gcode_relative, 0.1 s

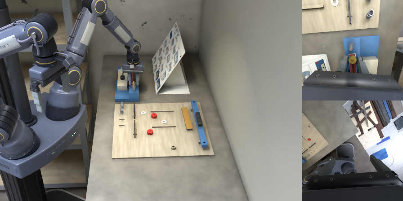R 380 -230 520, 0 0 -100, 0 -100 0, 110. L 202 571 88, 0 0 -100, -94 -34 0, 31. Base. Camera 1055 -919 1138, -37 74 -56, 89 45 0

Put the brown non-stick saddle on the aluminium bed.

T2 G91 G1 X6.3 Y0.5 Z11.0
